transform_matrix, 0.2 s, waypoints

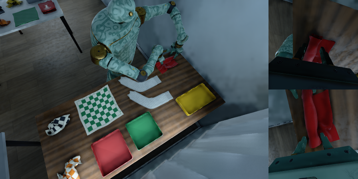R 379 194 61, 15 33 -93, 90 -44 -1, 48. L 449 328 59, -5 -13 -99, 90 -43 0, 48. Base. Camera 587 -554 1005, -24 35 -91, 83 56 0
right matrix: 0.408 0.900 0.153 0.379 0.838 -0.436 0.329 0.194 0.363 -0.006 -0.932 0.061; gripper: 0.048
left matrix: 0.424 0.904 -0.055 0.449 0.895 -0.427 -0.126 0.328 -0.137 0.004 -0.991 0.059; gripper: 0.048
base: 0.000 0.000 0.000

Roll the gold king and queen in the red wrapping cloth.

right matrix: 0.409 0.900 0.153 0.404 0.834 -0.436 0.337 0.178 0.370 -0.010 -0.929 0.073; gripper: 0.043
left matrix: 0.429 0.903 -0.019 0.472 0.902 -0.429 -0.050 0.312 -0.053 0.004 -0.999 0.071; gripper: 0.044
